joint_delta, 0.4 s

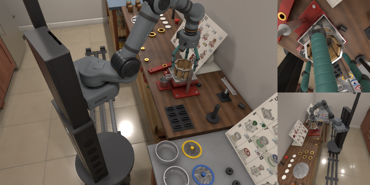R joints 48 -41 25 100 -17 64 -88, 528 -160 943, 0 0 -100, 90 -44 0, 116. Torso joints 722. Base. Camera -219 -708 1648, 42 55 -72, 79 -62 -1

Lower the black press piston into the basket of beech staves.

R498502495495496513495504 B500500500
